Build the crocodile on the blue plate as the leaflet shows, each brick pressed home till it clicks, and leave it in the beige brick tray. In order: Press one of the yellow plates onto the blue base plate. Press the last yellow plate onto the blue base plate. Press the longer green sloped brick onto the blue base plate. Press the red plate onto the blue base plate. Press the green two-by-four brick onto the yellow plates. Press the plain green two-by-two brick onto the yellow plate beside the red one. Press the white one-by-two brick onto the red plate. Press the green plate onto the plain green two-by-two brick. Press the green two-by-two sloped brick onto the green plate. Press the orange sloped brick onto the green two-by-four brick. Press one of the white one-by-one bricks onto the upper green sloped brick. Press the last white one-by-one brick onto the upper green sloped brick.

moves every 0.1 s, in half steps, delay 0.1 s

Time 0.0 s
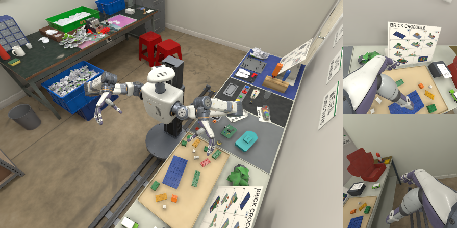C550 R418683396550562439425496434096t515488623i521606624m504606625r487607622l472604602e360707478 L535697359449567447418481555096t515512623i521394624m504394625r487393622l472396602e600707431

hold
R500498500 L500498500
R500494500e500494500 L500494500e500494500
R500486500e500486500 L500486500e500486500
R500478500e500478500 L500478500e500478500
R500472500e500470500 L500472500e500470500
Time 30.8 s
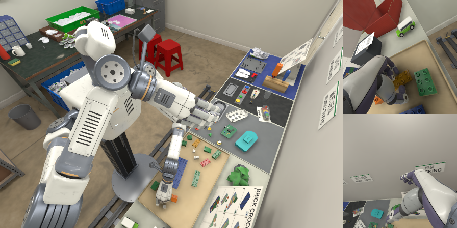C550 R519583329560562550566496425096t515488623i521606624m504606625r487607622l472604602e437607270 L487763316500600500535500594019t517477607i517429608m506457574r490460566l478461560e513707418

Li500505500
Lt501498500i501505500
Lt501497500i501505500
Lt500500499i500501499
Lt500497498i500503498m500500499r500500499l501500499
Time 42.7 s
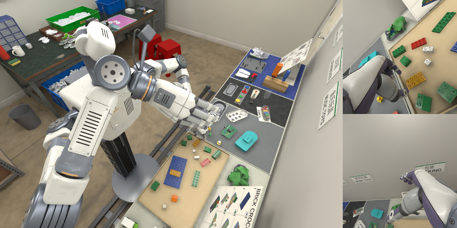C550 R519583329560562550566496425096t515488623i521606624m504606625r487607622l472604602e437607270 L547749406500600500422500563026t515482624i515425626m506457574r490460566l478461560e511669497

L496528501
L498534500
L500536500
L498534500e495520491
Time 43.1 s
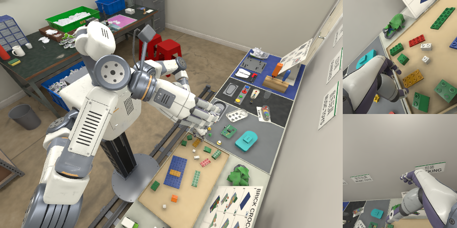C550 R519583329560562550566496425096t515488623i521606624m504606625r487607622l472604602e437607270 L546754406500600500422500563026t515482624i515425626m506457574r490460566l478461560e510672497

L500526500
L500518500t500494500i500505500
L500512500
Li500505500
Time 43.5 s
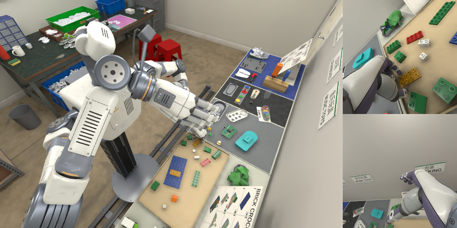C550 R519583329560562550566496425096t515488623i521606624m504606625r487607622l472604602e437607270 L546759406500600500423500563023t515479624i515427626m506457574r490460566l478461560e509675495

Lt500496500i500506500
Lt500496500
L500502500i500507500
Lt500496500i500507499
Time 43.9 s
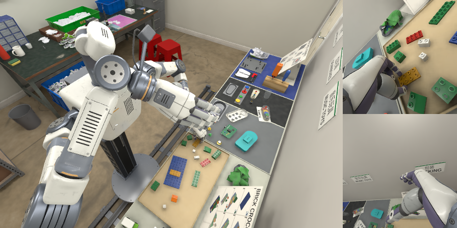C550 R519583329560562550566496425096t515488623i521606624m504606625r487607622l472604602e437607270 L546759406500600500423501563016t515474624i515431626m506457574r490460566l478461560e509676495

Lt500497499i500506498
Lt500493498i501509497m500500498r500500498l500500498
Li501508498m500500497r500500497l501500497
L500502500500502500500
L500502498500508500500m500500497r500500497l501499497
L503502496500514500500m500500497
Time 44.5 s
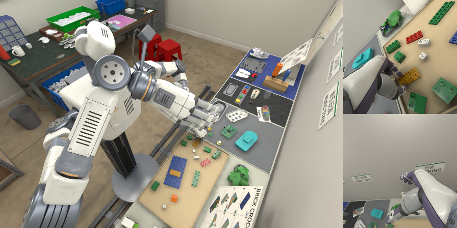C550 R519583329560562550566496425096t515488623i521606624m504606625r487607622l472604602e437607270 L546759406500600500423501564013t515473624i515434625m506456571r490460563l479461557e509676495

L503504492500520500500m500500497r500499498
L504504489500526502500
L507504485500532502500
L509504481500536500500i500503500m500500499r500499498l500500499
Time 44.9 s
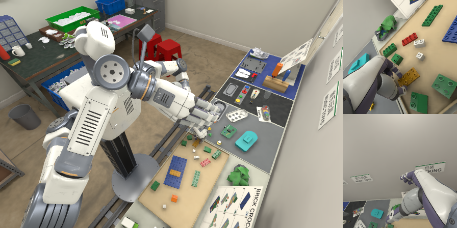C550 R519583329560562550566496425096t515488623i521606624m504606625r487607622l472604602e437607270 L546759405500600500433500574014t515475624i515437625m507456568r490459561l479460555e511674495

L510504479500536500500
L508504479500538500500
L507504481500538500500
L507504481498538500500
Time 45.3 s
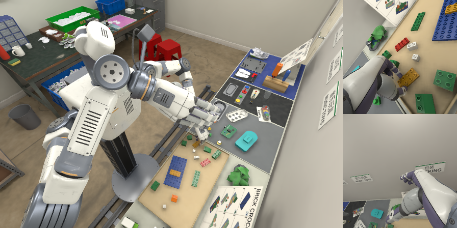C550 R519583329560562550566496425096t515488623i521606624m504606625r487607622l472604602e437607270 L547759401500600501452499588015t514477624i515437625m507456567r490459560l479460554e516671492

L508504479498536500500t502490499i501503499
L508506479498536500500t501488498
L508506479500536500500
L506504479498536500500t500489498
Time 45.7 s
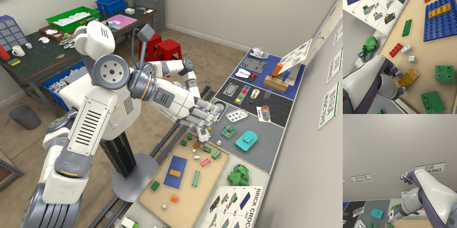C550 R519583329560562550566496425096t515488623i521606624m504606625r487607622l472604602e437607270 L548759398500600501473499596013t516475624i516438625m507456567r490459560l479460554e522668489

L506504479498532500500
L505506483498526500500i500505499
L502506486498520500500
L502506488498514500500t499493498i500502499r500500501
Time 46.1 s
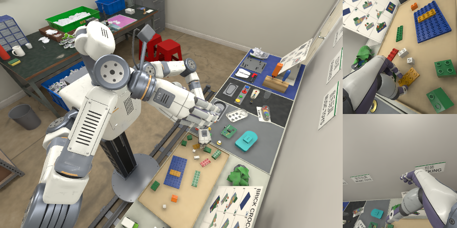C550 R519583329560562550566496425096t515488623i521606624m504606625r487607622l472604602e437607270 L549759396500600501492499600012t517475624i516439625m507456567r490459560l479460554e525668485

L502504490t498498499i500495500m500500502r500500502l500500502
Lt498504500i499487501m500500505r500501505l501502503
Lt498506500i499485501l501502503
Lt498506500m500500505r500501504l500501503
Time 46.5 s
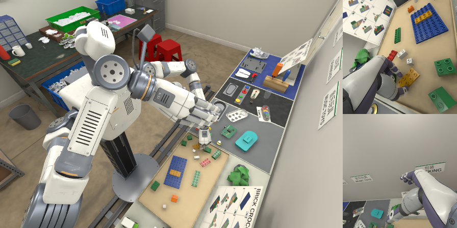C550 R519583329560562550566496425096t515488623i521606624m504606625r487607622l472604602e437607270 L549759395500600500496500600019t517478624i515432625m507457571r491459563l479461556e526668484

L502504500t498505500m500500502
Lm500500502
Lt498503500l500499501
Lt498501500
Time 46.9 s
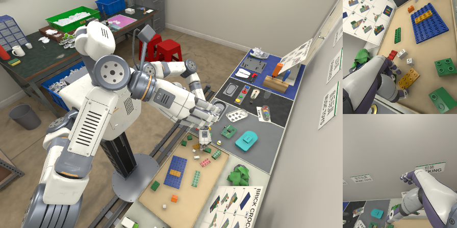C550 R519583329560562550566496425096t515488623i521606624m504606625r487607622l472604602e437607270 L549759395500600500496500600028t515484624i515424625m507457574r491460566l479461559e526668484

Lt499500500
L500488500t500498500
L500470500t501498500
L500452500t501498500
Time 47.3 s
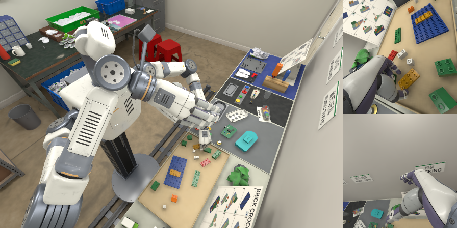C550 R519583329560562550566496425096t515488623i521606624m504606625r487607622l472604602e437607270 L549758395500600500496500600028t514483624i515424625m507457574r491460566l479461559e526668484

L500446498
L500458500
L500478500
L500494500
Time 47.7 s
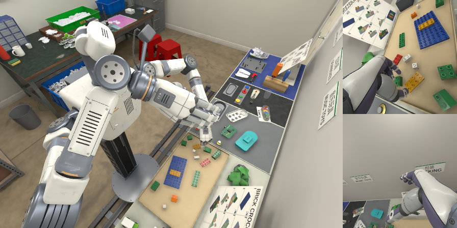C550 R519583329560562550566496425096t515488623i521606624m504606625r487607622l472604602e437607270 L549749395500600500496500600027t515482624i515424625m507457574r491460566l479461559e526664487

hold
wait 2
Lt500503501i500496501
Lt500512502i500486502
Lt500522500i500477500
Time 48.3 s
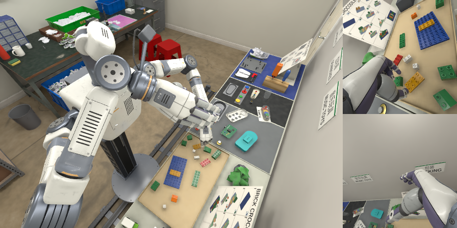C550 R519583329560562550566496425096t515488623i521606624m504606625r487607622l472604602e437607270 L549749395500600500496500600028t515483624i515423625m507457574r491460566l479461559e526663487

Lt501525498i501476498
Lt501519497i501484497
hold
Lt500504499
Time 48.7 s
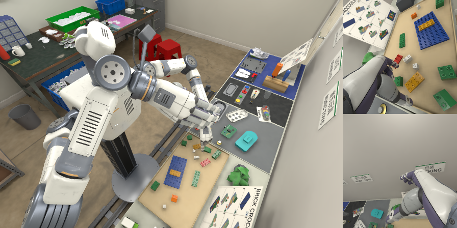C550 R519583329560562550566496425096t515488623i521606624m504606625r487607622l472604602e437607270 L549749395500600500496500600067t515508624i515397624m507457574r491460566l479461559e526663487

hold
L496500499t500490501i500505501
L484504497t500484500i500511501
L472510495t500485498i500513501
L470522497t499488493i499513494
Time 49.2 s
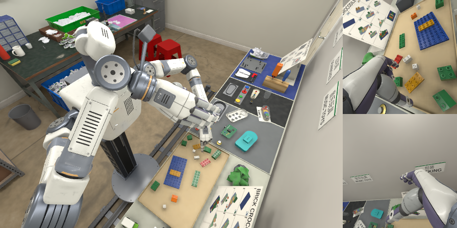C550 R519583329560562550566496425096t515488623i521606624m504606625r487607622l472604602e437607270 L548749394500600500496500600060t516503624i516400625m507457574r491460566l479461559e526663487

L480530499t500488486i499513487
L492524499t501489485i501513483
Lt500493491i501509490
Lt499497498i500502500m500500499
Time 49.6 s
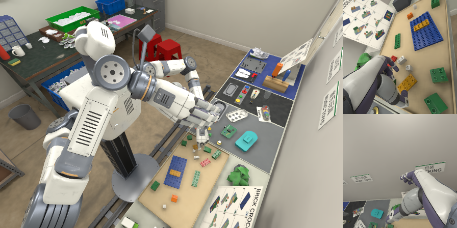C550 R519583329560562550566496425096t515488623i521606624m504606625r487607622l472604602e437607270 L544753394500600500496500600036t515488614i515417616m507457574r491460566l479461559e525665487

Lt500498498i500503498m499500500
Lt500501500i500500499
Lt501498499i501503497m500500498r499500499l500500499
Lt500499499i500501499m501500500r499500500l501500500
Lm500500501
Lt500499499r500500501l500500501
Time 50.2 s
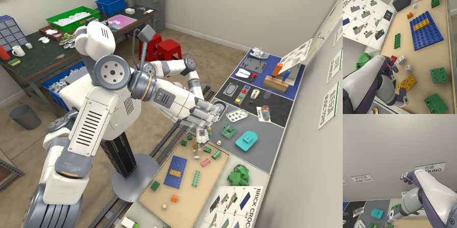C550 R519583329560562550566496425096t515488623i521606624m504606625r487607622l472604602e437607270 L544754394500600500496500600027t516482607i516425608m507457573r490460565l479461559e525666486

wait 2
L500502502500496500500
L500504502500490500500
L501508504500484500500
L503510505500478500500
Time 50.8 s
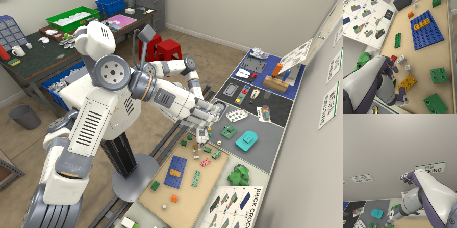C550 R519583329560562550566496425096t515488623i521606624m504606625r487607622l472604602e437607270 L544754394500600500494500600026t516481607i516425608m506457575r490460566l478461560e525666487

L503516505500474500500
L501520504500472500500
L501528504500480500500
L502532502500488500500t501495500i501505500
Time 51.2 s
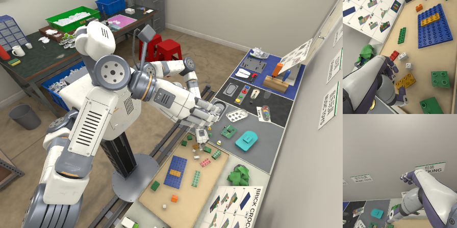C550 R519583329560562550566496425096t515488623i521606624m504606625r487607622l472604602e437607270 L544757395500600500478500598026t516481607i516425608m506457575r490460566l478461560e523668488

L502530502
L500524500500498500500i501505500
L500514500i500505500
Li500505500
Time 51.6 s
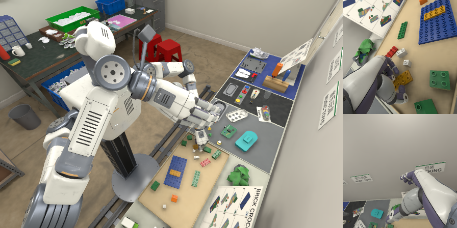C550 R519583329560562550566496425096t515488623i521606624m504606625r487607622l472604602e437607270 L545762395500600500473500596019t517477607i517430608m506457575r490460566l478461560e522671487

Lt500498500i500505500
Lt501497500i501505500
Lt500500499i500501499
Lt500498499i501503498m500500499r500500499l501500499
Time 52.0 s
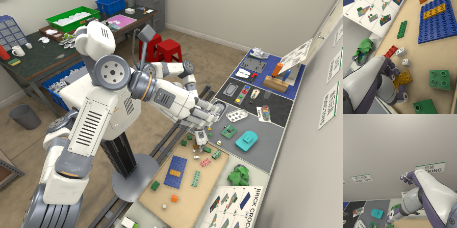C550 R519583329560562550566496425096t515488623i521606624m504606625r487607622l472604602e437607270 L545763395500600500473500596016t517476607i517434609m506457575r490460566l478461560e522672487

Lt500495498i501505497m500500497r500500497l501500497
L500492500t500494498i501507497
L500478500m500500497r500500497
L495462493500502500500m500500497r500500497l501500498
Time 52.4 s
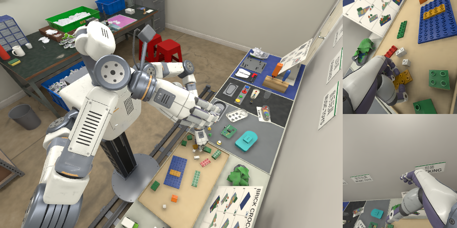C550 R519583329560562550566496425096t515488623i521606624m504606625r487607622l472604602e437607270 L544762395500600500473500596016t517475607i517434608m506457572r490460563l479461557e522672487

L483450483500508500500m500500497l501500498
L462452459500518500500m500500497r500500497l500500498e514490492
L440466435500530500500m501500497r500500497l500500498e519512473
L421486416500538500500e522536455
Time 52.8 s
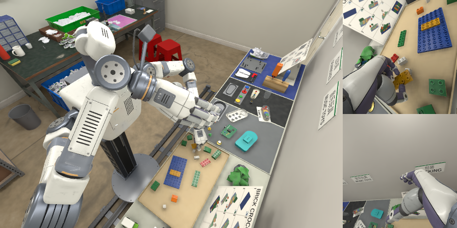C550 R519583329560562550566496425096t515488623i521606624m504606625r487607622l472604602e437607270 L540754391500600500480500598016t517475607i517434608m506457568r490460560l479461555e523668487

L414496408500542500500m500500497r500499497l500499498
L414500408500542500500
L412502408500544500500m500500497l500499498
L418506413500540502500
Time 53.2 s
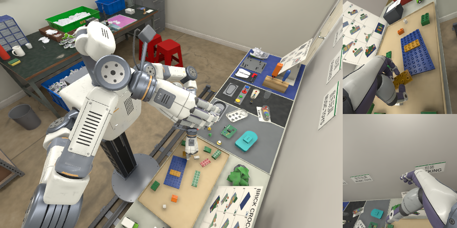C550 R519583329560562550566496425096t515488623i521606624m504606625r487607622l472604602e437607270 L524753374500600500507500600016t517475607i517434608m506456565r490460557l478460553e527677477

L426512420500536500500m500499498r500499499l500499499
L443522440500528500500
L464530463500518500500
L483530483m500499500r499498499
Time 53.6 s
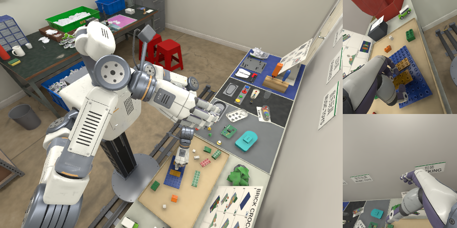C550 R519583328560562550566496425096t515488623i521606624m504606625r487607622l472604602e437607270 L511756361500600500529499596016t517475607i517434608m506456563r490459556l478459551e529686463

hold
hold
hold
hold
hold
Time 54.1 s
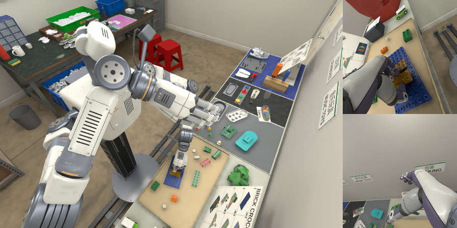C550 R519583329560562550566496425096t515488623i521606624m504606625r487607622l472604602e437607270 L509759359500600500530500595017t517475607i517434608m506455563r490457556l478458551e528688460

L500502500504502503500
L502504502507504505500
L502506500
L502508500
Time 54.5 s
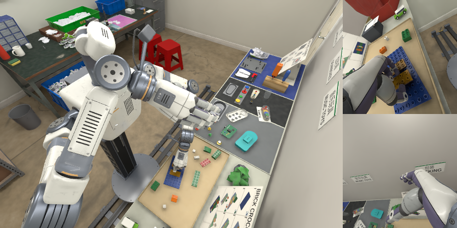C550 R519583329560562550566496425096t515488623i521606624m504606625r487607622l472604602e437607270 L509759360498600503532498595017t517475607i517434608m506455563r490457556l478458551e529688459

L500508500
L500508500
hold
hold
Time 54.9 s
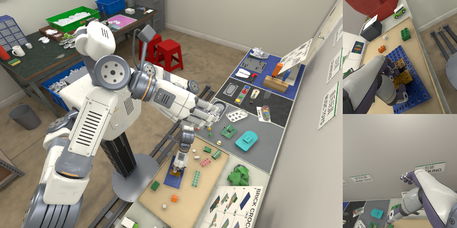C550 R519583329560562550566496425096t515488623i521606624m504606625r487607622l472604602e437607270 L509760360498600503532497595017t517475607i517434608m506455563r490457556l478458551e529689458

hold
Lt500496498i501505499
Lt500498499i500502499
L500504500t500501500i500499500
Lt499504500i499497500
Lt499506501i499495500
L498498500t499504500
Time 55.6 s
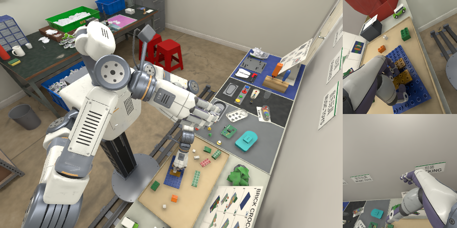C550 R519583329560562550566496425096t515488623i521606624m504606625r487607622l472604602e437607270 L509761360498600503532498595018t517477607i517433608m506455563r490457556l478458551e529689458

L498492500t500501500i499496500
L500486500i499497500
L502486500i500498500m500501503r500501502l500500502
L502488500498500500500t501488499i501510500m500502511r501503510l501502508
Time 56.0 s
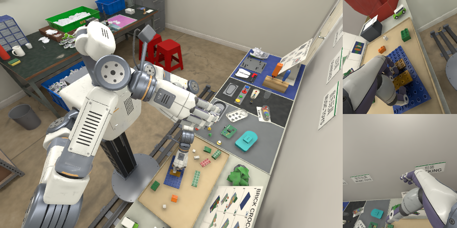C550 R519583329560562550566496425096t515488623i521606624m504606625r487607622l472604602e437607270 L509760360498600503532498595024t517480607i517428608m506455563r490457556l478458551e529688458

L504494503494498497500t500494498i501505498
L503496505493498495500t500497499i500503500m500500508r500501507l501502506
Lt500495500i500503500
L500502500t500495498i501510497m500500499r500499499l500500499
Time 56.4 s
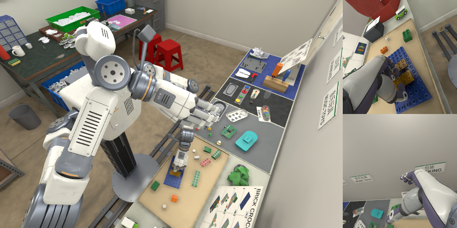C550 R519583329560562550566496425096t515488623i521606624m504606625r487607622l472604602e437607270 L510758360499600501531500595014t517473606i517433607m506457573r490460565l479461559e529688460

L500508500t500501500i500503500m499500500r500500501l500500501
L500512500t500499500i500502501m500500501l500500501
L500514502502500500500t501499501m500500501r500500501l500500501
L499512504
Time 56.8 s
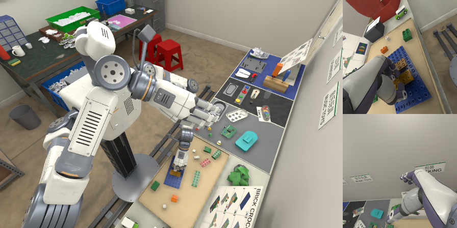C550 R519583329560562550566496425096t515488623i521606624m504606625r487607622l472604602e437607270 L510759360500600500531500595010t517471606i518438607m506457574r490460566l479461560e528688461

L501516506t501495497i501506498m500500499r500500499l500500499
L501520508504500501500t501491495i502510496m500500497r500500497l501500497
L501522508t501492496i501508497
L499522508t501494498i500504500m500500497r500500497
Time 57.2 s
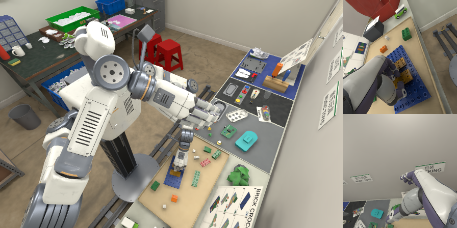C550 R519583329560562550566496425096t515488623i521606624m504606625r487607622l472604602e437607270 L510760360500600500531500595003t517467605i519443604m506457573r490460565l478461559e528688460

L499524508504500501500t501496500i500500503m500500497r500500497l501499497
L497524508t500499501i499498504m500500497
L497528508t500501502i499497505m500500497r500500497
L494532509504500501500i499495505m500500497r500500497l500500498
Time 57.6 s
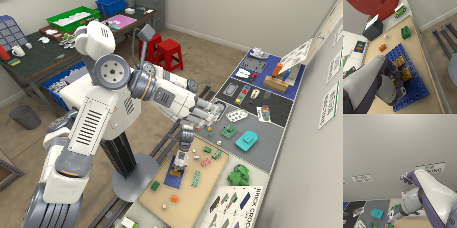C550 R519583329560562550566496425096t515488623i521606624m504606625r487607622l472604602e437607270 L511761361499600501531499595000t518464604i520448602m506457569r490460561l479460555e528688460

L494534511506500501500t500502502m500499498r500499498l499499499
L494536511t500503502m500499500r499499500
L494536511i498494506m500500502r499499502l500500502
Lm500500503r500500503
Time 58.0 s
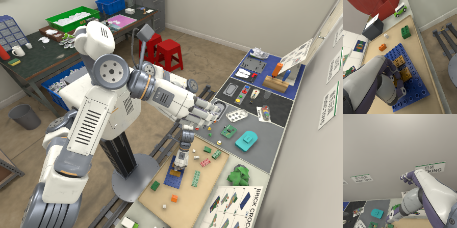C550 R518583329560562550566496425096t515488623i521606624m504606625r487607622l472604602e437607270 L511762361499600501530499595000t518465603i520448601m506456567r490459559l478459554e528688460

Lm500500503r500500503l501501502
Lm500500503l501501502
Li498493507r500500502
L496528510m500500502
L497518508502502498500l500500501
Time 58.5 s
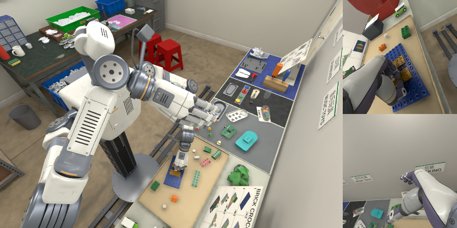C550 R518583329560562550566496425096t515488623i521606624m504606625r487607622l472604602e437607270 L511762361499600501530499595000t518466603i520447601m507456571r490459563l479461557e528689460

L497510504500500498500r500500501
L498502502498500498500m500500501l500500501
L498502500i498492506
hold
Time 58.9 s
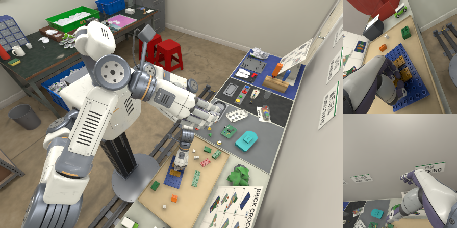C550 R519583329560562550566496425096t515488623i521606624m504606625r487607622l472604602e437607270 L511761361500600500530500595001t518467605i519445604m507456572r490459564l479461558e528688461

L498504498
Lm500500502r500500502l500500501
L498504498500500500500i499493504
Li498491505
Li498490505
Li498490506
